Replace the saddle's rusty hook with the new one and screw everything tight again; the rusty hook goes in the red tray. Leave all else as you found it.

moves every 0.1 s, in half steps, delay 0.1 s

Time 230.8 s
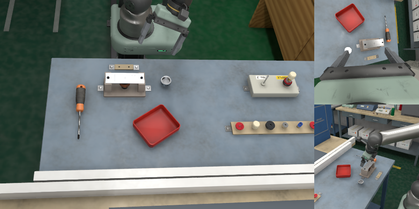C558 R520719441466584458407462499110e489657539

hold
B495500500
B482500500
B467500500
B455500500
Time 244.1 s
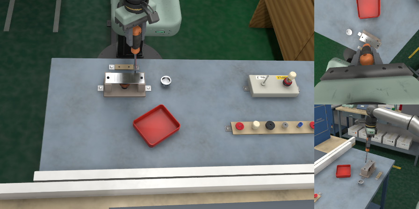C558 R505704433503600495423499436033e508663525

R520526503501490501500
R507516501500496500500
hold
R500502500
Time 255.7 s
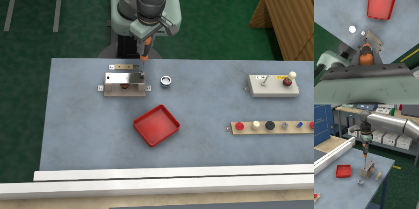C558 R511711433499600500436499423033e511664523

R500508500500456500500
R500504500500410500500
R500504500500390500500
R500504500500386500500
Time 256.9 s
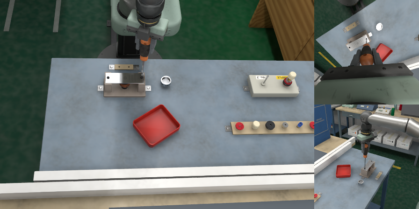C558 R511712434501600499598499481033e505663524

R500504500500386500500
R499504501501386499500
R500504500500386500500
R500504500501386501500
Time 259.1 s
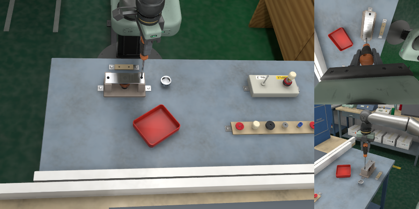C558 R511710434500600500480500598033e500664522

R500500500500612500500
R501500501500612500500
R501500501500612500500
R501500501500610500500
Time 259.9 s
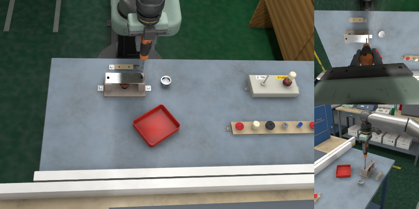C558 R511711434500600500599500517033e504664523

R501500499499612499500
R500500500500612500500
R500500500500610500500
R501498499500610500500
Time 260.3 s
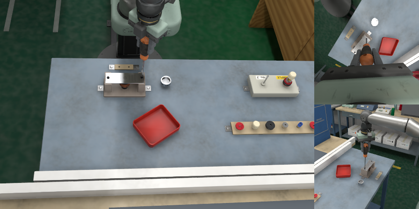C558 R511711434500600499570499429033e507664524

R501498499500612500500
R500500500500612500500
R499500501500612500500
R500500500500612500500
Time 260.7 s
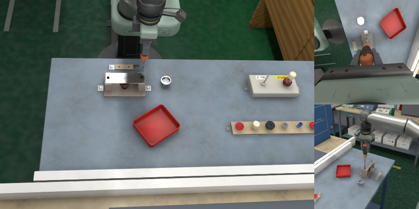C558 R511711433500600500492500400033e509664523

R499502499500604500500
R500506500500564500500
R500512500500514500500
R500508500500456500500
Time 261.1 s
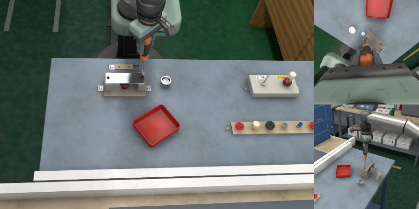C558 R511711433500600500430500429033e511664523

R500504500500410500500
R500504500500390500500
R500504500500386500500
R500504500500386500500
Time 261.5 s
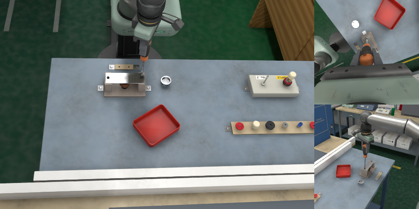C558 R511712434500600499477499403033e509664524

R500504500500386500500
R500504500501386501500
R500504500501386501500
R500504500501386499500
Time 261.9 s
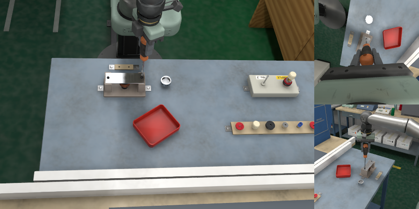C558 R511712434500600499550499413033e507663524

R500504500501386499500
R500504500501388501500
R500504500501386501500
R499504501501386499500
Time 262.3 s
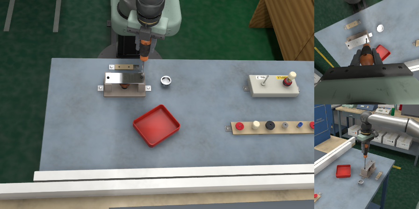C558 R511712434500600499598500480033e505663524

R499504501501386499500
R500504500501386501500
R500504500501386501500
R500504500503386500500
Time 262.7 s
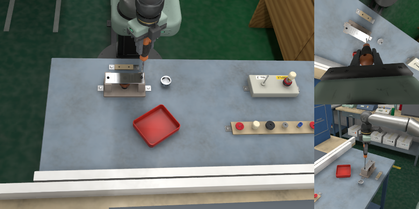C558 R511712434501600499579500561033e503663523

R500504500503386500500
R500504500503386500500
R499504501501386499500
R499504501500386500500
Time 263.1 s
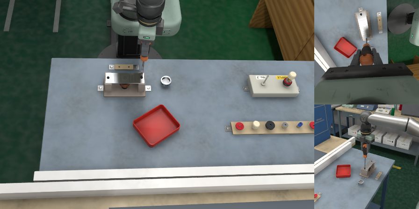C558 R511712433500600500494500600033e500664522

R500504500501394501500
R499504499501434501500
hold
hold
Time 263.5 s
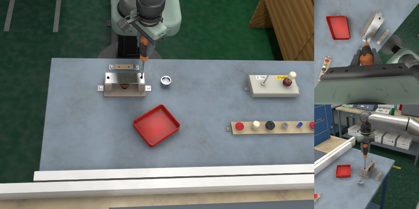C558 R511712433500600500431500573033e499664522

R500504500501498501500
hold
R500502500
R499496499
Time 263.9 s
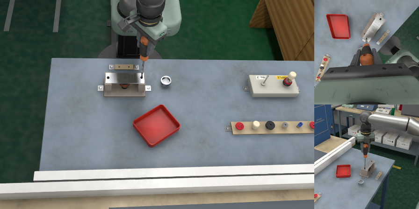C558 R511712433500600500430500572033e499664522

R497492500501506499500
R499492501500546500500
R500496500500590500500
R501498501500608500500
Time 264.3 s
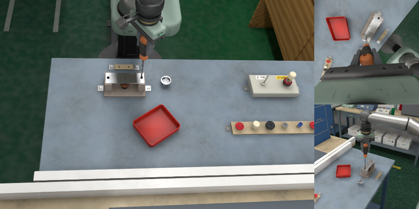C558 R510711433500600501442500581033e499664522

R500500500500612500500
R501498501500610500500
R500500500500610500500
R500500500500612500500
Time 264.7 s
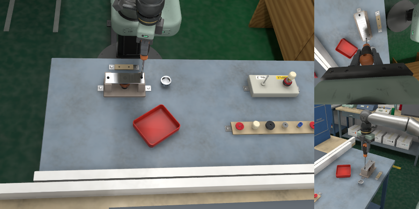C558 R511711434500600500512500599033e501664522

R501500501500612500500
R501500501500612500500
R500500500500612500500
R500500500500610500500
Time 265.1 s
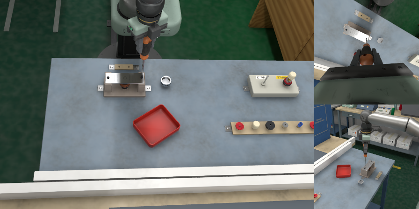C558 R511711434500600500588500547033e503664523

R501498501500610500500
R500498500500612500500
R501500499500612500500
R501500499500612500500
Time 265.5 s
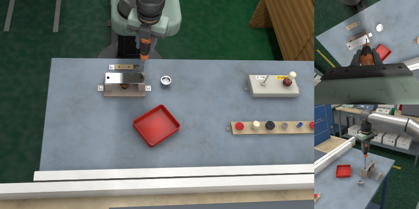C558 R511710434500600500593500464033e506664523

R500500500500612500500
R500500500499612499500
R500500500499612499500
R500500500500610500500
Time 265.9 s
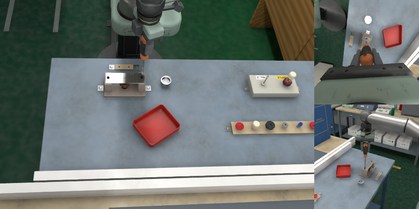C558 R511711434500600499534499406033e508664523

R499500499501610501500
R499500499500612500500
R500500500499604501500
R500506500500564500500
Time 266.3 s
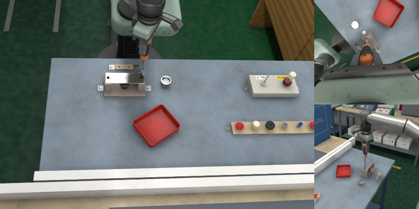C558 R511711433500600500451500413033e510664523

R500512500500514500500
R500508500500456500500
R500504500500410500500
R500504500501390501500
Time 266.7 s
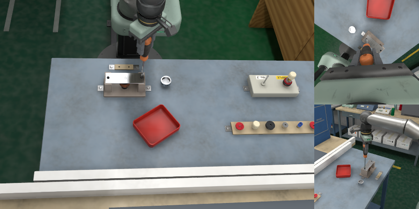C558 R511712434499600499440499420033e511664524

R500504500500386500500
R500504500500386500500
R500504500500386500500
R500504500501386501500
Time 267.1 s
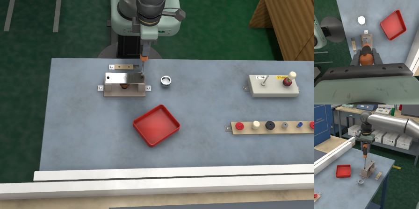C558 R511712434500600499519499402033e508663524

R500504500501386501500
R500504500501386499500
R500504500501386499500
R500504500501386501500
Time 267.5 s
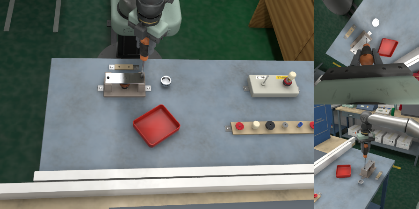C558 R511712434500600499587499450033e506663524

R501504501500386500500
R499504501501386499500
R500504500503386500500
R500504500501386501500
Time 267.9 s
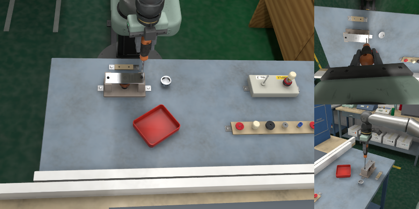C558 R511712434501600499594500533033e504663524

R500504500500386500500
R500504500503386500500
R500504500503386500500
R500504500503386500500
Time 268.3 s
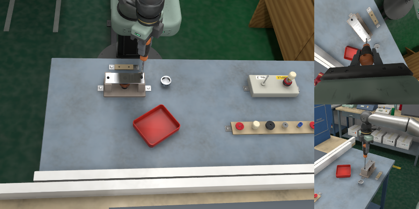C558 R511712433500600500537500593033e502664523

R500504500500386500500
R500504500501386501500
R500504500501394501500
R499504499501434499500
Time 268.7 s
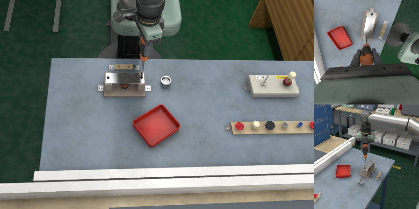C558 R511712433500600500464500593033e499664522

R497504500501476499500
hold
hold
R500496500
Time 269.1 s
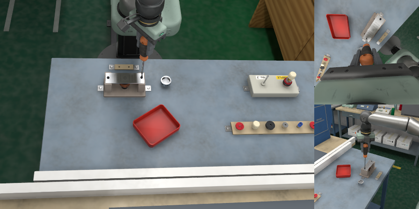C558 R511712433500600500430500572033e498664522

R500492500501506501500
R501492501501546501500
R500496500500590500500
R500498500500608500500
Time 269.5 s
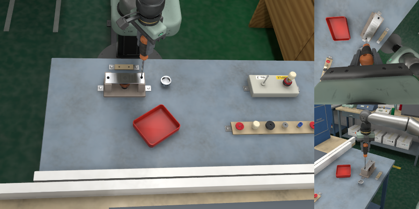C558 R511711433500600501442499582033e499664522

R499498501500610500500
R500500500500610500500
R501500501500612500500
R500500500500612500500
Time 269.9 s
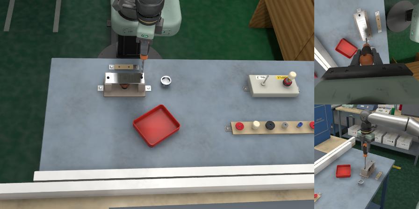C558 R511710434501600501522499598033e501664522

R500500500500612500500
R501500501500612500500
R501498501500610500500
R500498500500610500500
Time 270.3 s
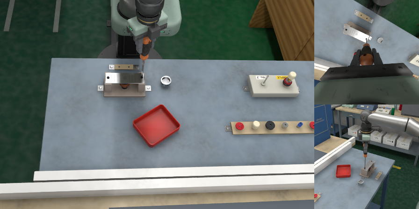C558 R511710434501600500588499547033e503664523

R500500500500612500500
R500500500500612500500
R500500500500612500500
R501500499500612500500
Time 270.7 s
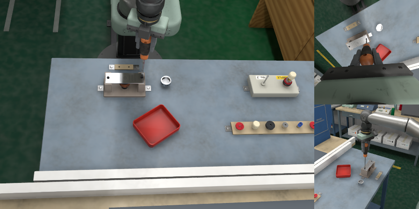C558 R511710434501600499597499475033e506663524

R501500499500610500500
R500500500500612500500
R500500500500612500500
R500500500500610500500
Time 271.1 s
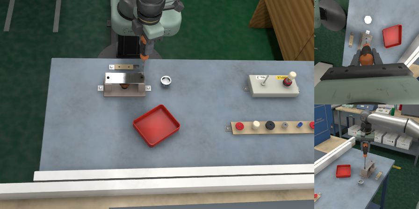C558 R511710433500600499544499410033e508664523

R500500500500612500500
R500500500500612500500
R500500500500604500500
R500506500500564500500
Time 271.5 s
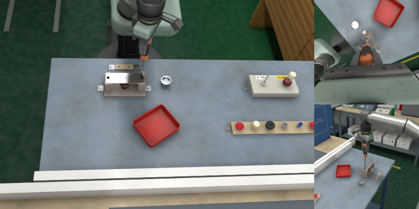C558 R511710433500600500452500413033e510664523

R500510500499514501500
R500508500499456501500
R500504500500410500500
R499504499503390500500
